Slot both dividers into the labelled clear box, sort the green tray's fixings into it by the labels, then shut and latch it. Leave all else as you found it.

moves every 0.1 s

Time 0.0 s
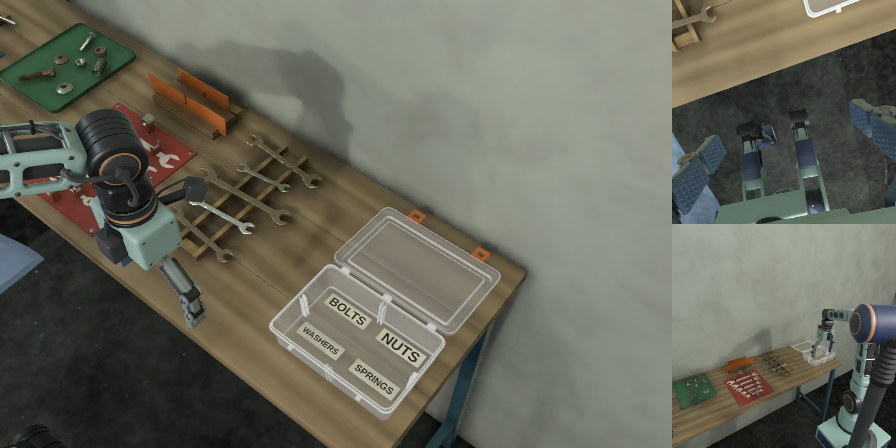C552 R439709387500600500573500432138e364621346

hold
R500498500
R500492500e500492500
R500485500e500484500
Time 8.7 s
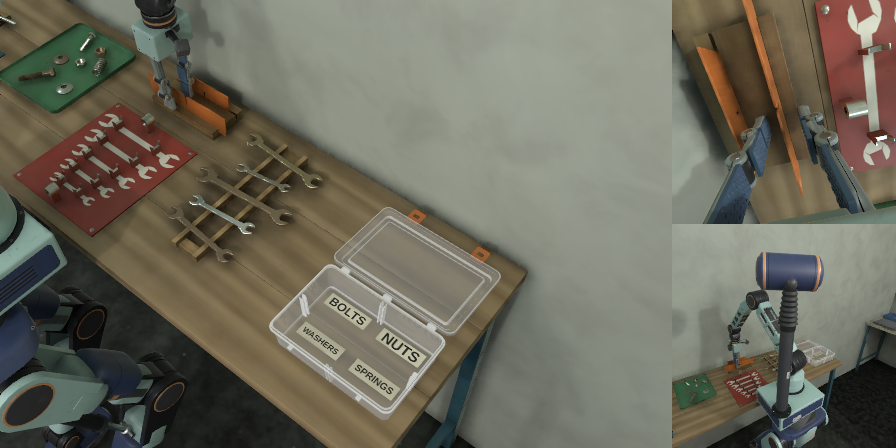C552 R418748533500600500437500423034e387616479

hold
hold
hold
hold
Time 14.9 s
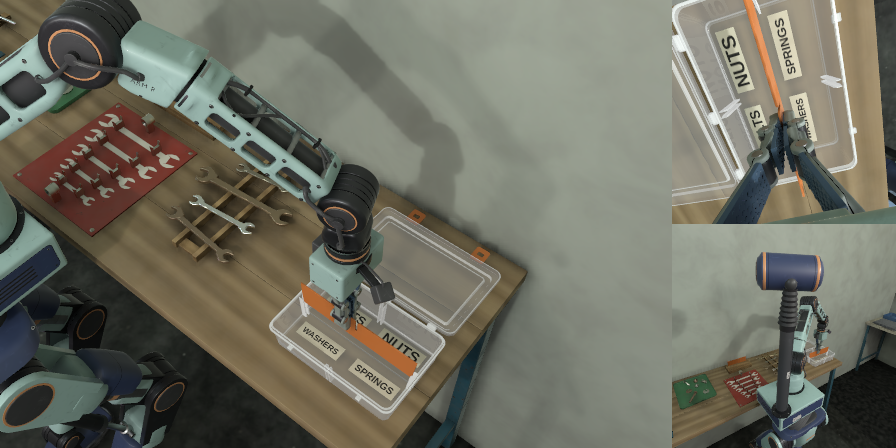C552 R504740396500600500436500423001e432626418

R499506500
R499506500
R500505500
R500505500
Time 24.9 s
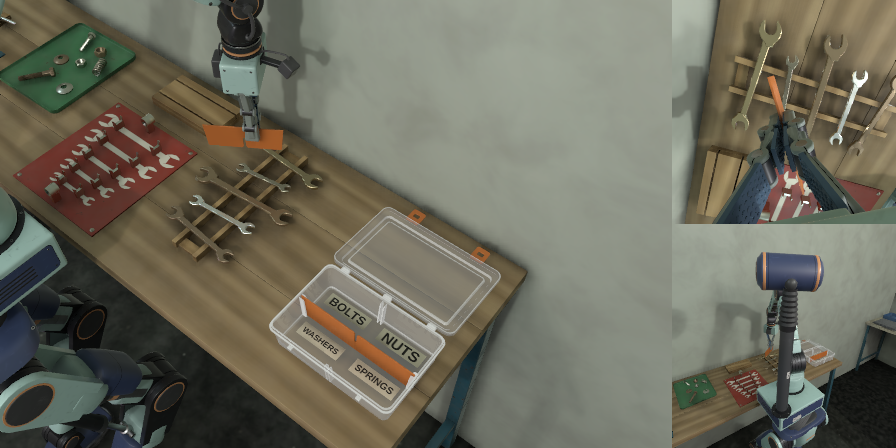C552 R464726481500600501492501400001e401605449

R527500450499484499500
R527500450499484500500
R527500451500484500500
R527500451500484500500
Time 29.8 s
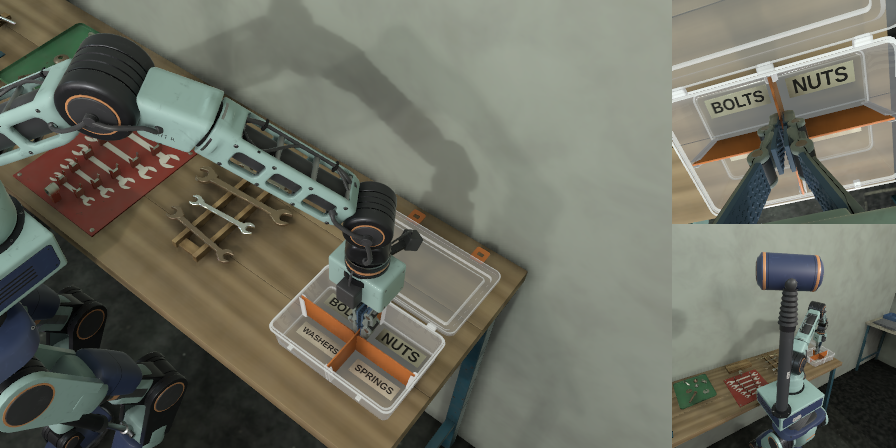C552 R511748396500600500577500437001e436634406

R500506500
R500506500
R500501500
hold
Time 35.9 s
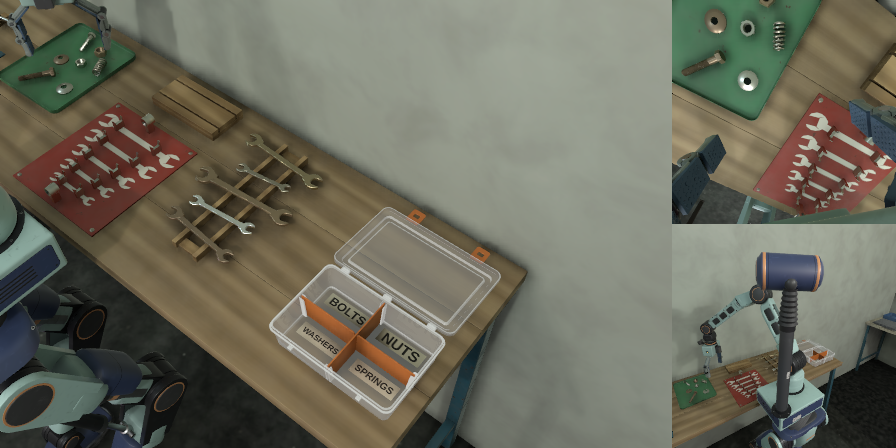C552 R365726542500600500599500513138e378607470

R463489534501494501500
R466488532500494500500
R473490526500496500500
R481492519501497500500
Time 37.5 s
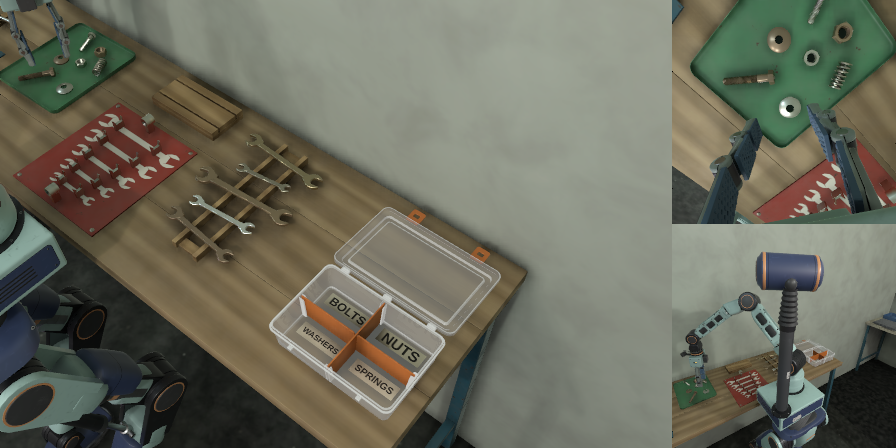C552 R350735552499600500592501538058e375617483

R500500500
hold
R501501499
R503509498
R505519496500501499500
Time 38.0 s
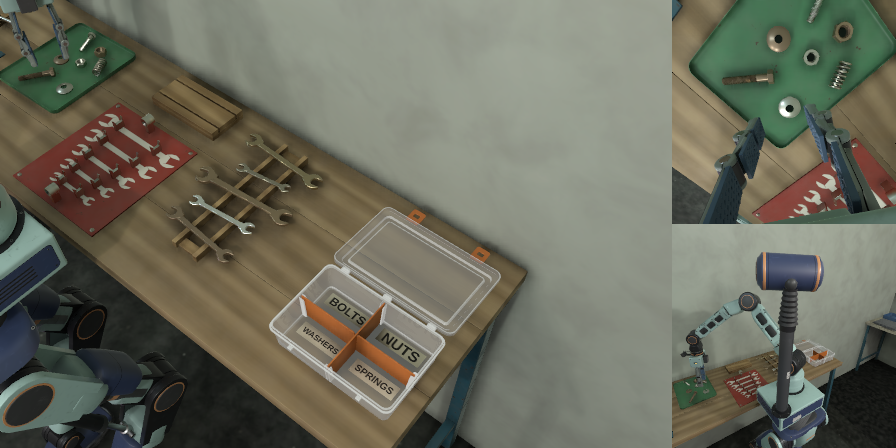C552 R351737551499600500592501538051e376618484

R506527495
R505530496
R504529497
R501526499
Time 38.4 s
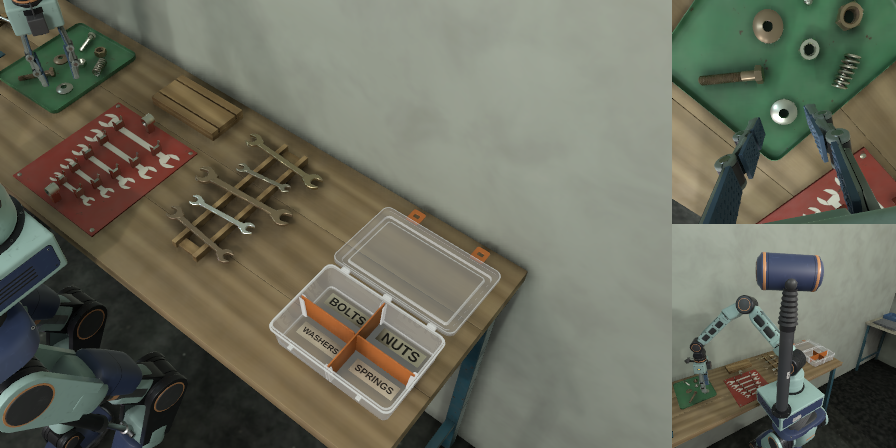C552 R353749550500600500593500538051e376622488

R500518500
R500511500
R500506500
R500502500
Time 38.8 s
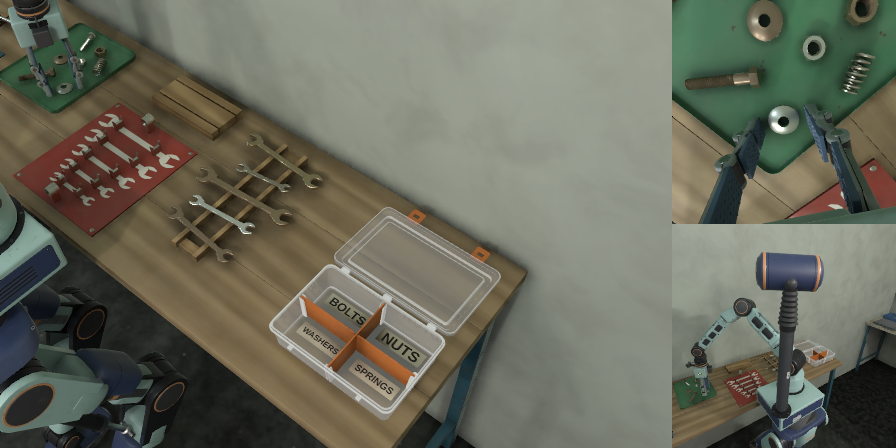C552 R353755550500600500593500538051e376625491

hold
hold
R500501500500500500490
R500501500500500500490
R500500500500500500490
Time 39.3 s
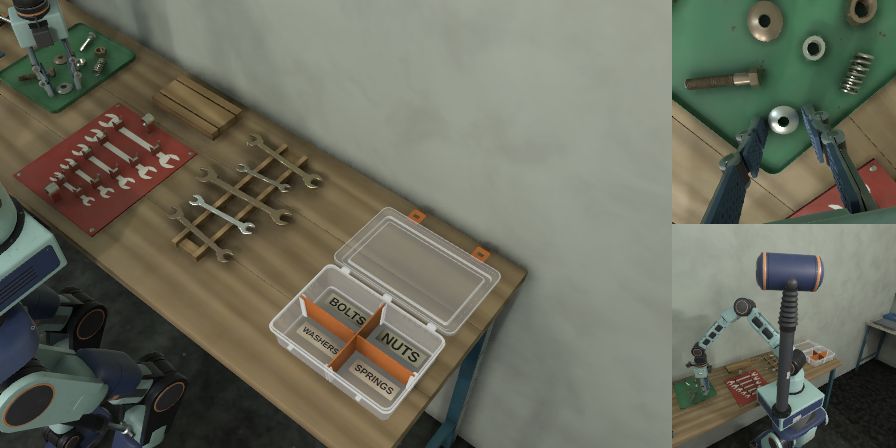C552 R353755550500600500593500538045e376625490

R500501500500500500460
R500501500500500500460
R501501500500500500463
hold
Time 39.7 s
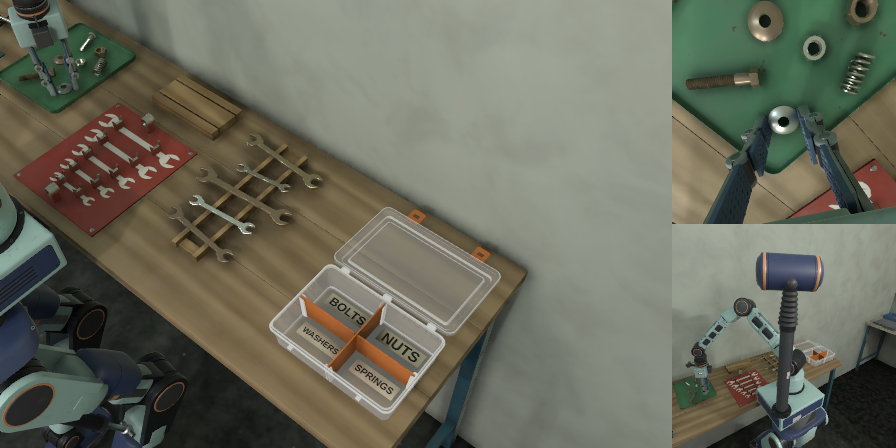C552 R353755550500600500593500538034e376625490

hold
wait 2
R501488500
R503475497
R510465489500502500500
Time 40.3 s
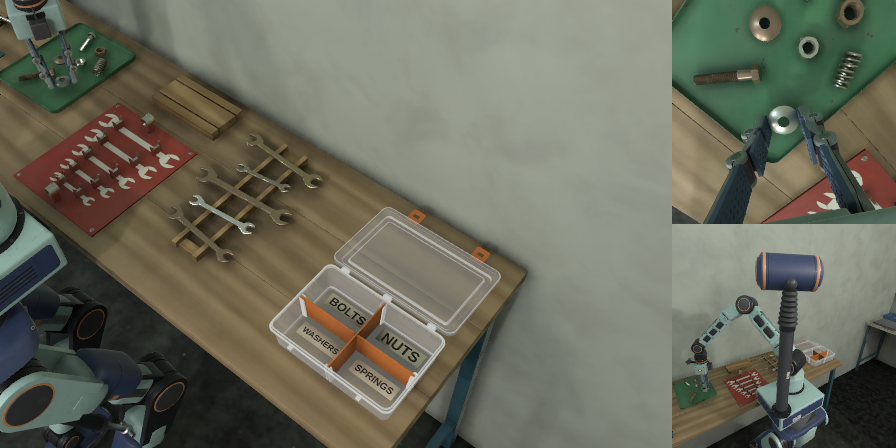C552 R354748549500600501593500537034e376622488

R518464479500505500500
R526468470500506500500
R531474464499507500500
R536480464499508500500
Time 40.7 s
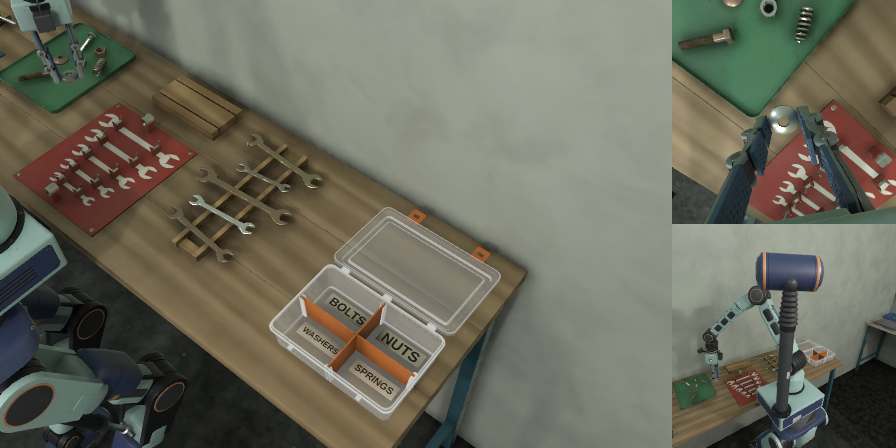C552 R366735535500600501596499528034e379609472

R540484464499508500500
R543490467499508500500
R546493469499508500500
R547497471499508500500
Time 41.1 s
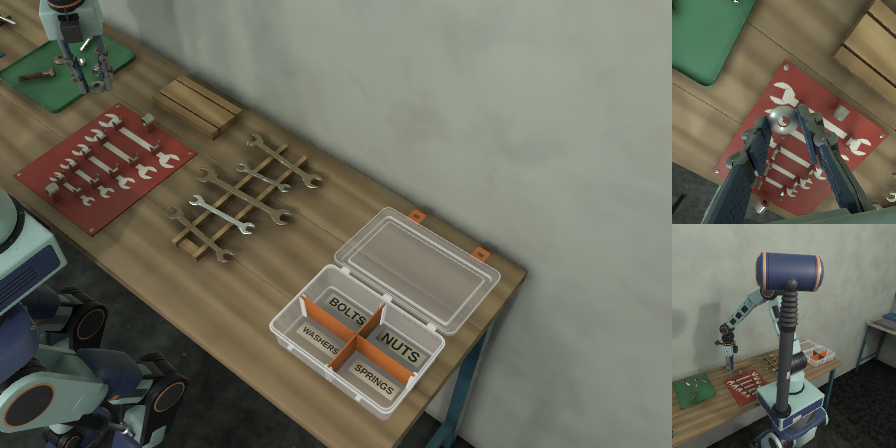C552 R385731521500600501599500516034e383602458

R548499472499508500500
R549500472499508499500
R549500472499508499500
R547500472499508499500
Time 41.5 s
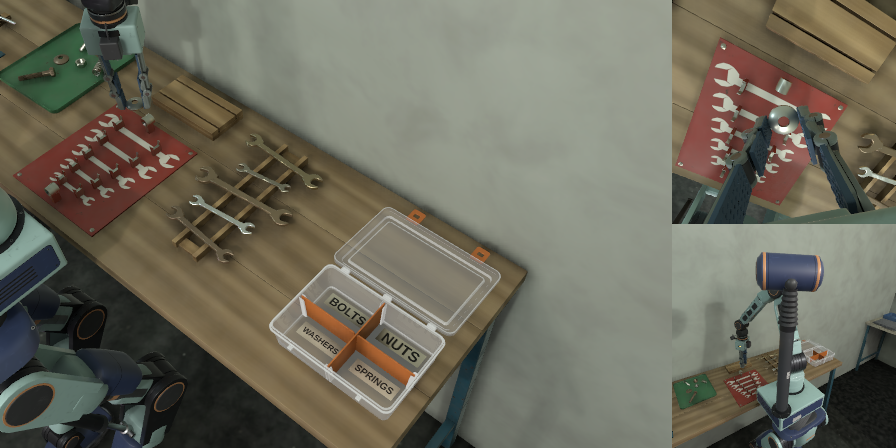C552 R406731509500600500600500504034e387600450

R547500471500508500500
R546500469500508500500
R544500466500508499500
R542500464499508499500
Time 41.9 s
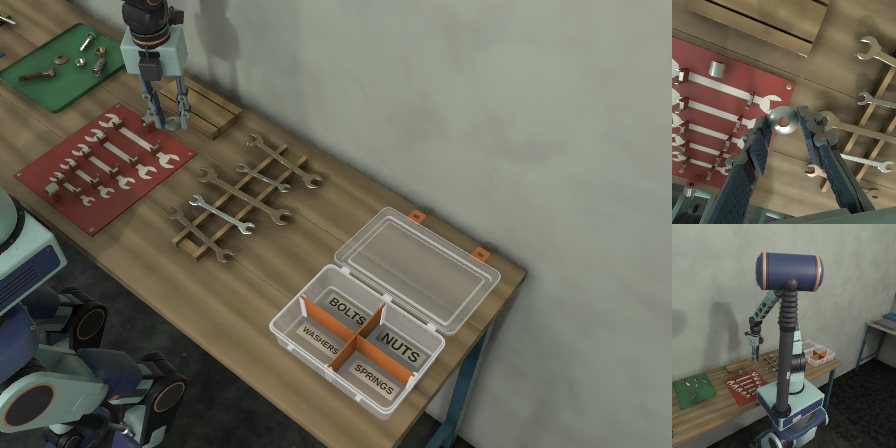C552 R425731495500600501600500492034e391599444

R540500462499508499500
R539500459500508500500e511500483
R537500457500508500500e510500482
R533500456499509499500e507500484
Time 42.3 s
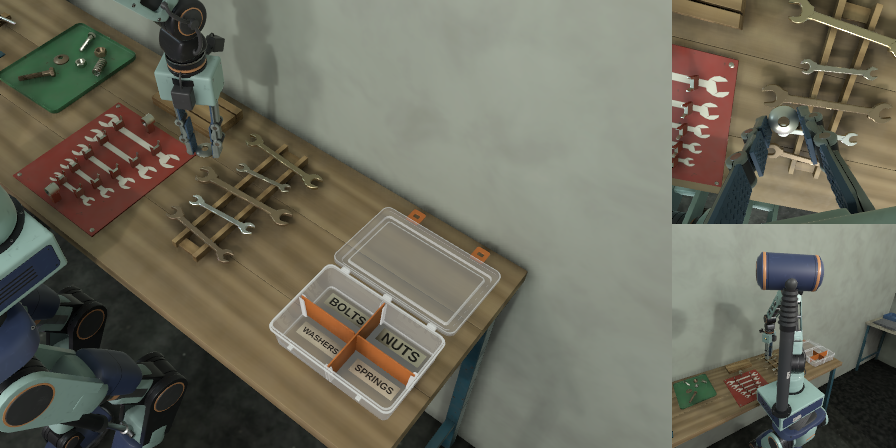C552 R440731480499600501598501481034e396599437

R530500455499509499500
R528500453499508499500
R526500450500508500500
R523500450500508500500
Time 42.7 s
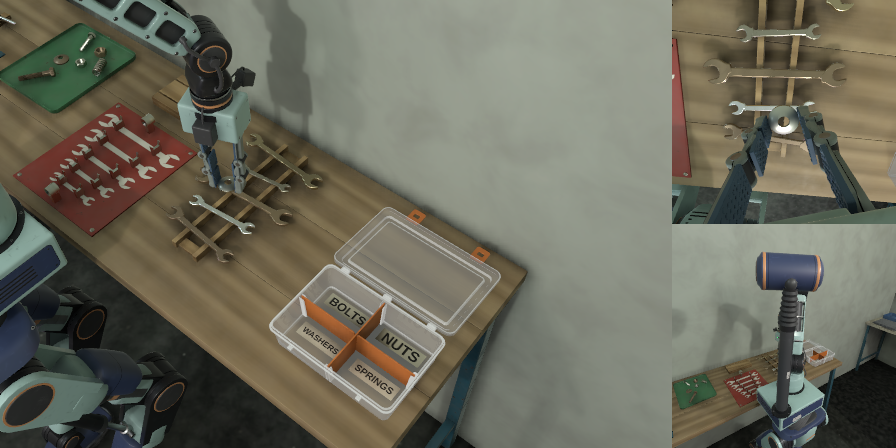C552 R454731457500600501595500468034e398599430

R522500449499508500500
R521500448499508500500
R520500448499507500500
R519500448499507499500
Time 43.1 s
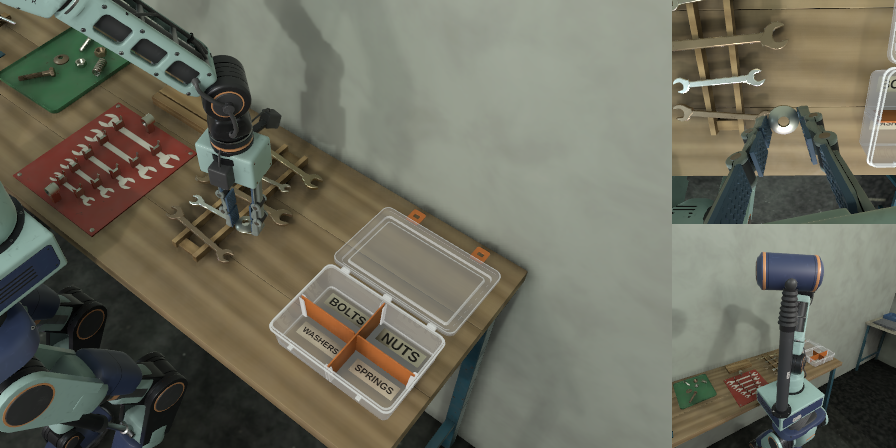C552 R463731434500600500590500457034e401600422

R520500449499508499500
R523500449500508500500
R525501450500508500500
R529501453499508500500
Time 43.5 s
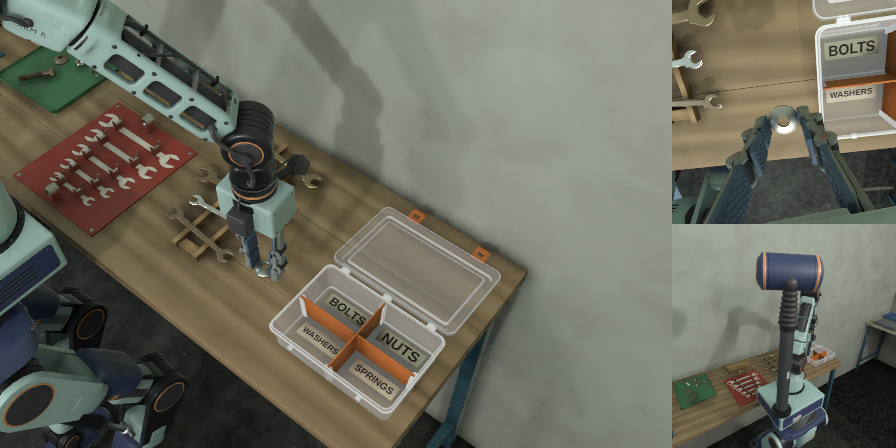C552 R472731415500600501585501448034e406603415

R532501455499508499500
R532502459499508499500
R530503464499507499500
R522508475499505500500
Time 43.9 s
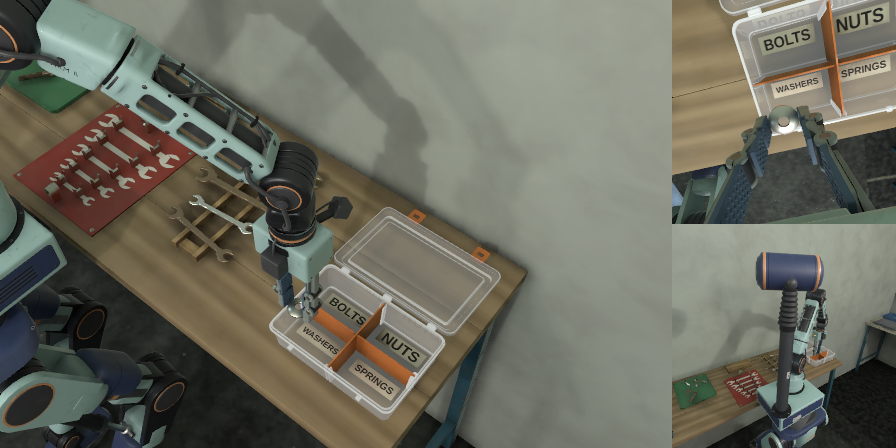C552 R485732397500600500579500438034e416611408

R512513486
R505510495
R501503499500500499500
hold
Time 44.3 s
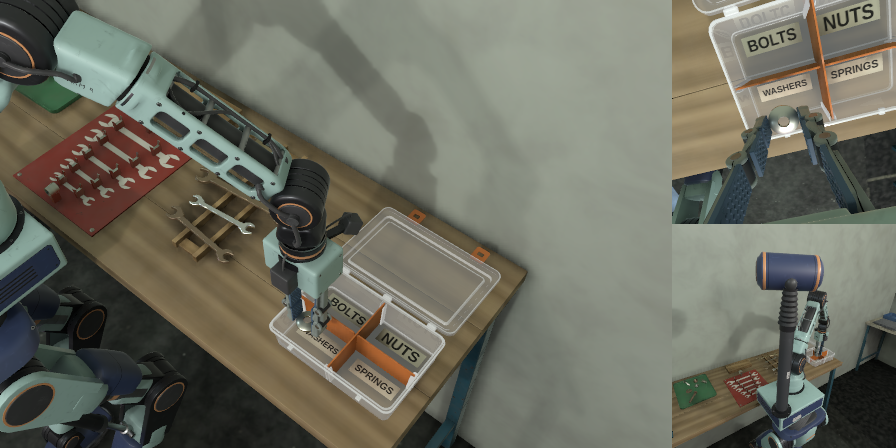C552 R489735393500600500577500437034e420614407

hold
R499510500
R499520500
R499528500
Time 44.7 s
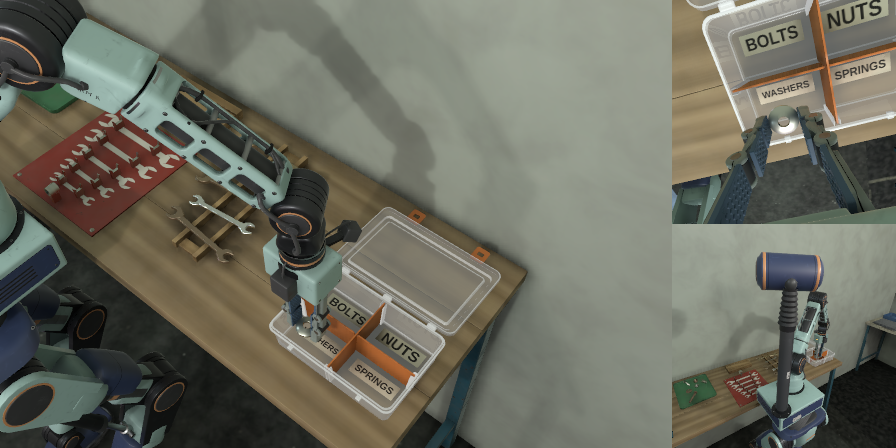C552 R489741393500600500577500437034e421616406

R500529500
R500529500
R500525500
R500517500
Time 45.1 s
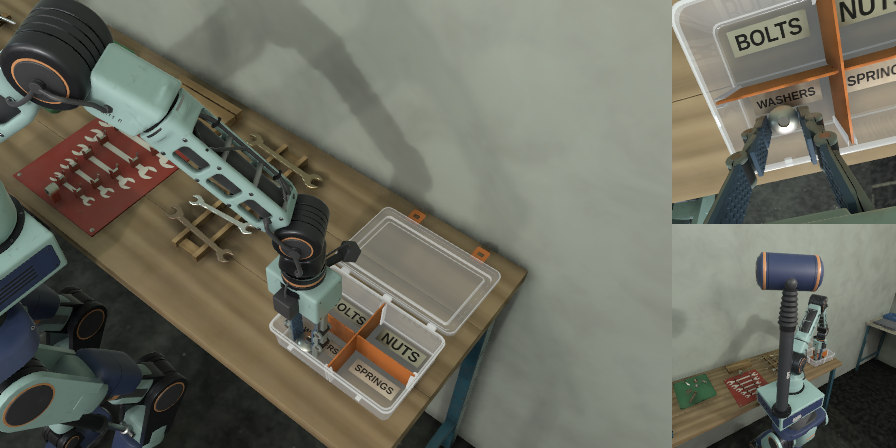C552 R488753393499600500577500437034e427621405

R500511500
R500505500
R500502500
hold
hold
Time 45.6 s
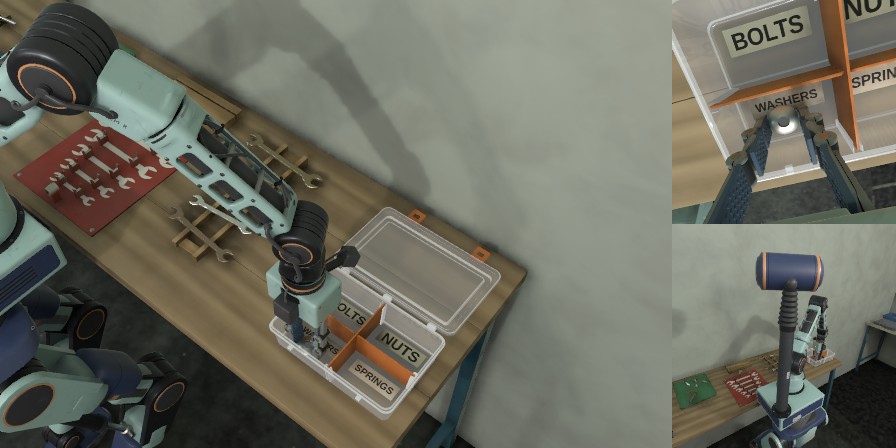C552 R488755393500600500577500437034e428623405

R500500500500501500510
R500500500500501500507
hold
hold
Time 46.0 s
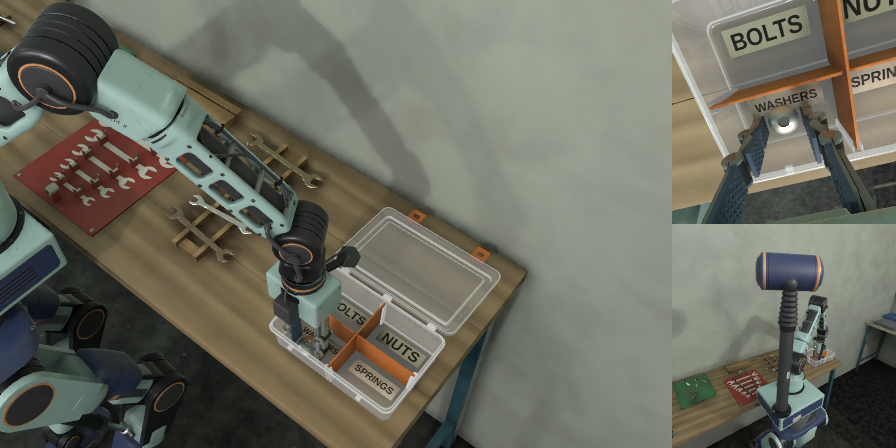C552 R488755393500600500577500436042e428623405

R500493500
R500481500
R500468500
R500456500
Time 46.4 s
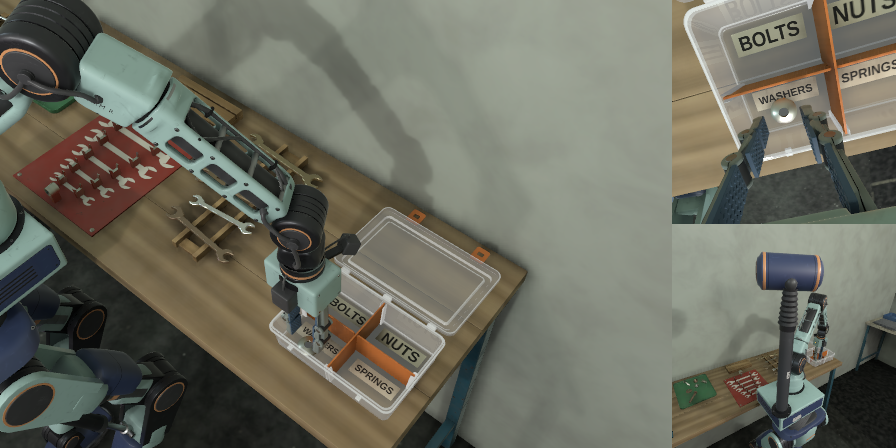C552 R488745393500600500577500436042e424619405

R496454507500499500500
R488460520
R479474533500498500500
R474490541
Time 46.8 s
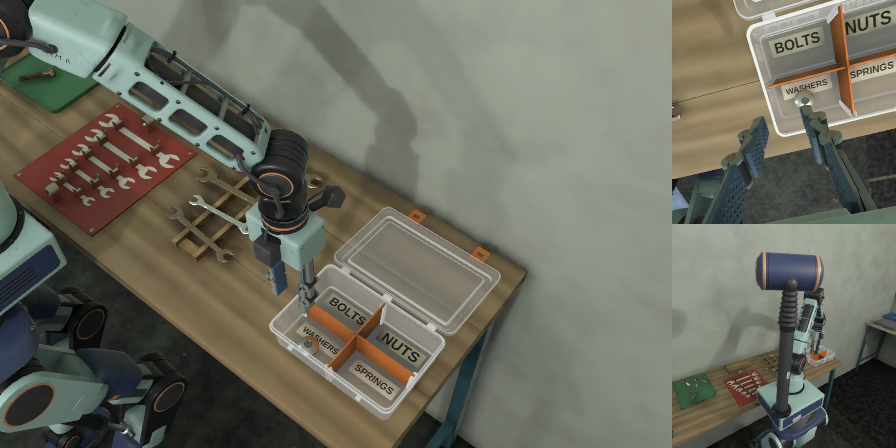C552 R482730403501600500578499438042e413608411

R472499546501498501500
R472502549501498501500
R473501549500498501500
R474500549500498500500
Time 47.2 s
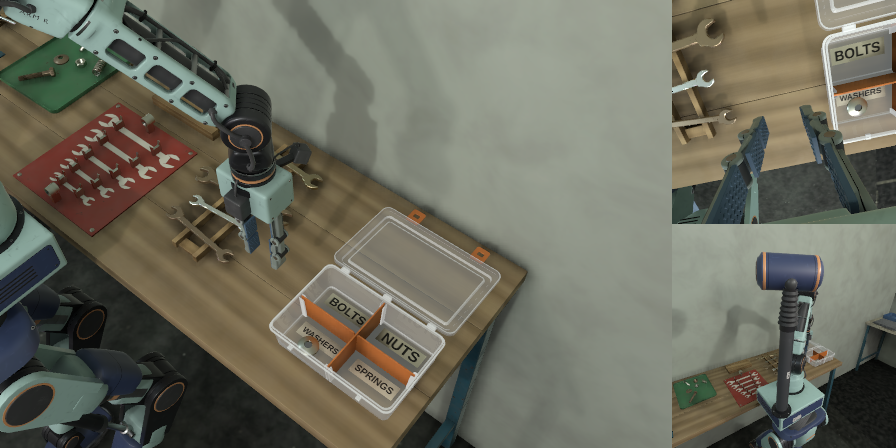C552 R470731424500600500580499440042e406603419

R476500550501498500500
R477500549501498501500
R476500550500498501500
R476500551500498500500
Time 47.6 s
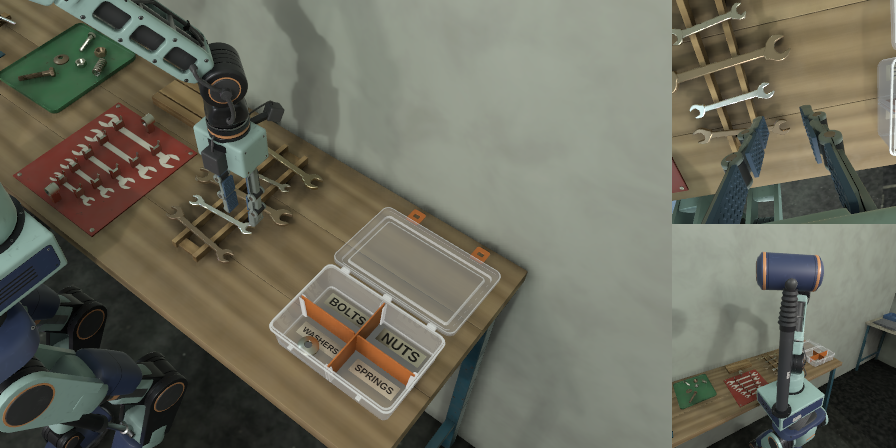C552 R459731446501600499582499442042e400600427

R476500550501497500500
R477500549
R476500549501498501500e496500513
R475500550500498501500e497501513
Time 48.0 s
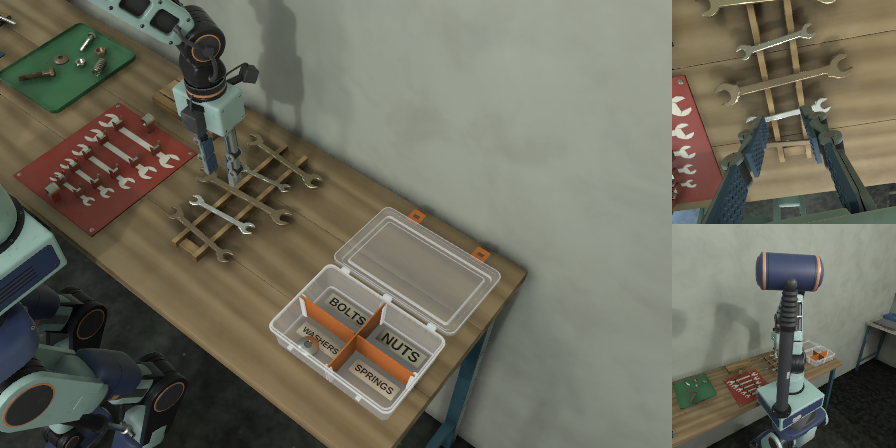C552 R449731467500600500583500445042e396599434

R475500548500498500500
R473500549501498500500
R472500548501498500500
R472500547501498500500
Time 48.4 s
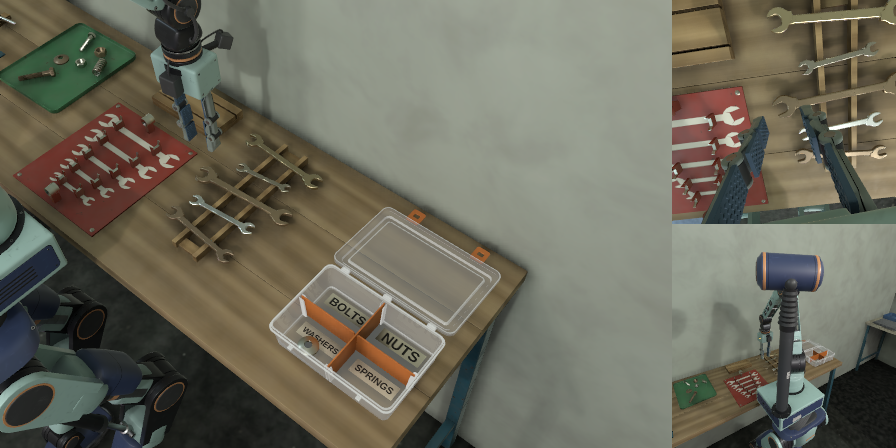C552 R437731488501600500585499447042e394600441

R471500546501498501500
R469500547501498501500
R469501545500498500500
R468500544500498500500
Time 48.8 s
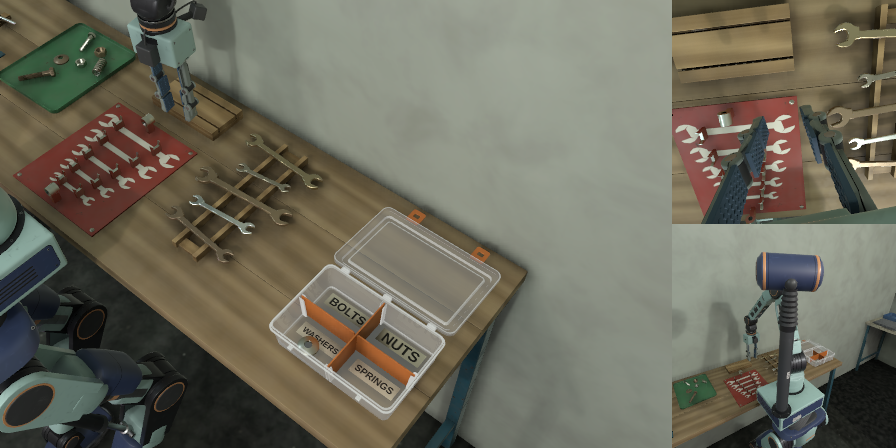C552 R425731505500600500586499450042e392602450

R466500545501497500500
R466500543
R465500542501498500500
R465500542500498500500
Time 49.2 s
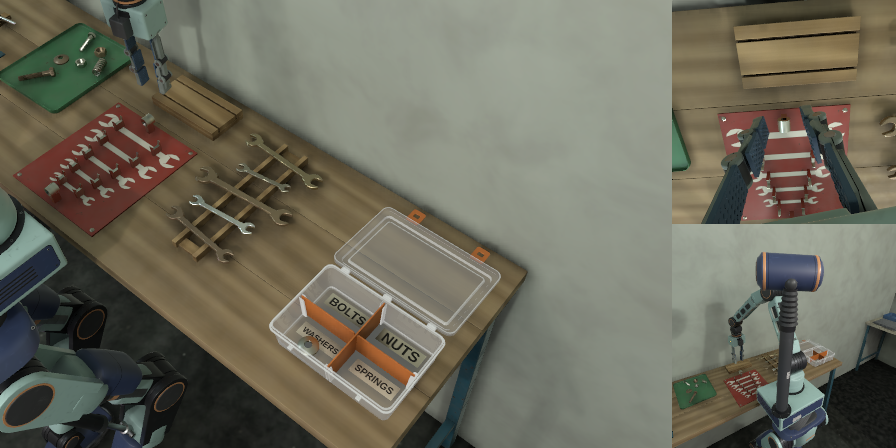C552 R408730526501600500588499453042e389605460

R465500542500498501500
R464501542501498501500
R464501542501498500500
R464500542501498500500
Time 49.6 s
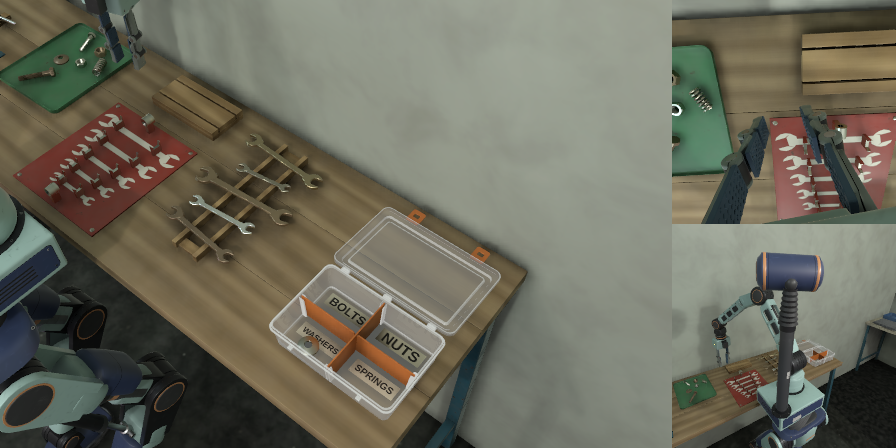C552 R393731545500600500590500455042e386610472

R465500543501498500500
R467501543501497500500
R467502544
R468502544500498500500e490527530
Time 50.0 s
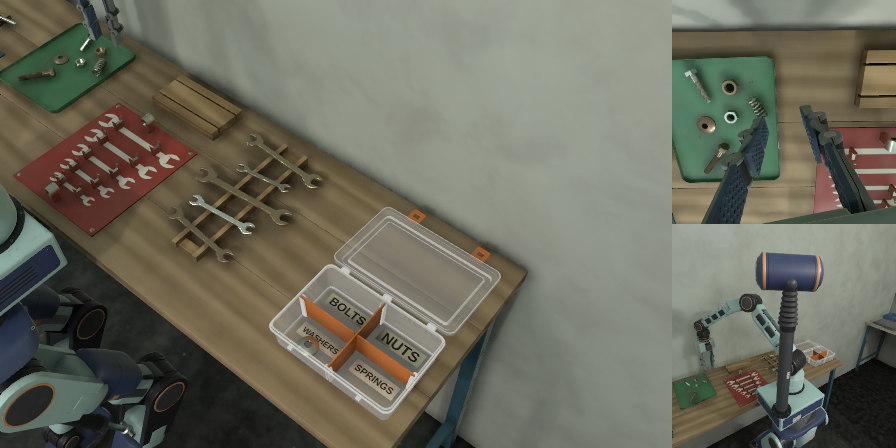C552 R378731564500600500591500458042e380619484

R469502544500498500500
R473503542501498500500
R478506534
R487512521
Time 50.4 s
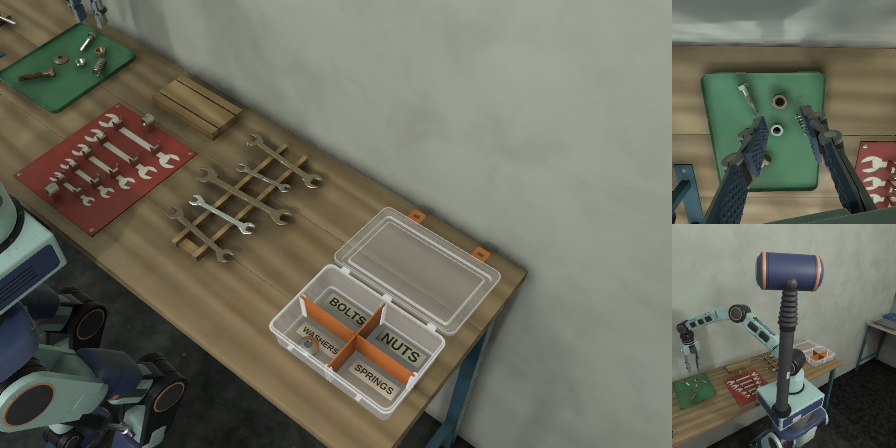C552 R367733580500600499592499461042e374633497

R494512510501499500500
R499506504
hold
hold
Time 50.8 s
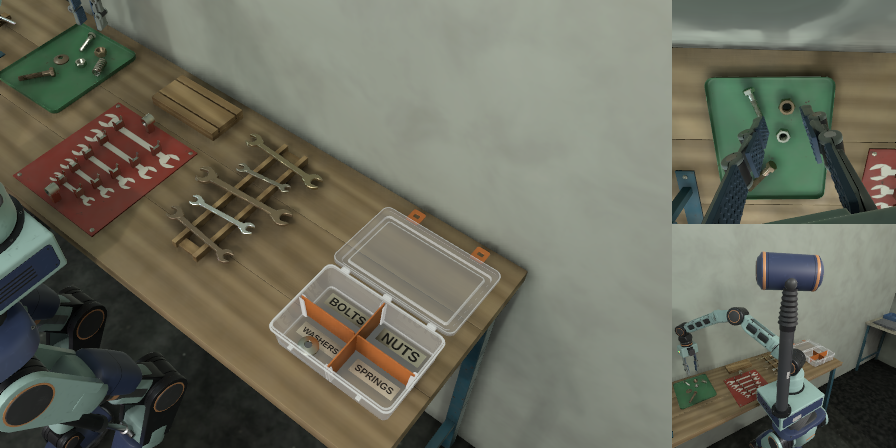C552 R366736581501600500592499461042e373637499

hold
R500509498
R500519496
R501527495500500501500
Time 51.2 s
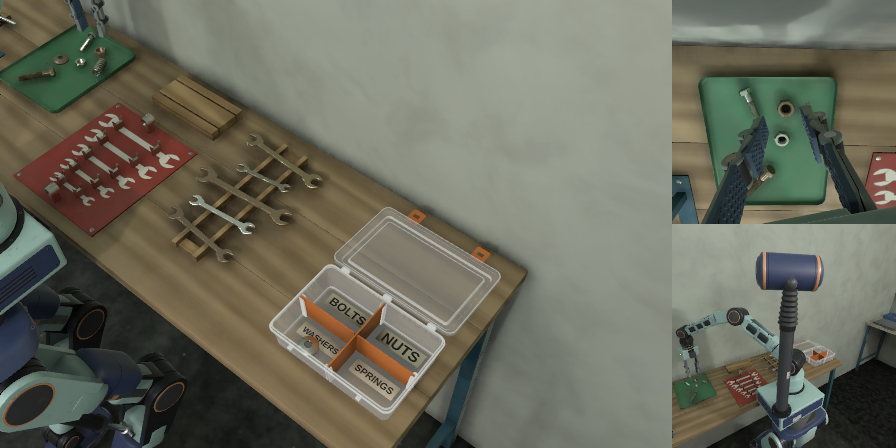C552 R366741580500600500592500461042e374637500

R501529496
R501528498
R500523499
R500517499
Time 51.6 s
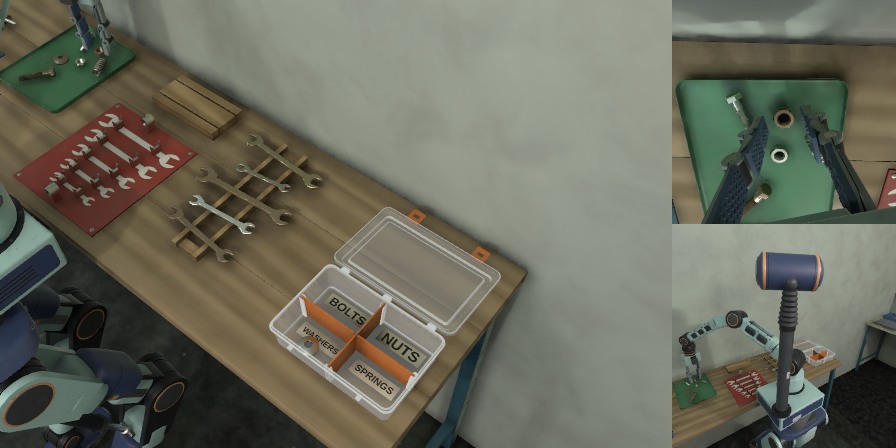C552 R366752579500600500592500461042e374642502

R500511500
R500505500
hold
R500500500
hold
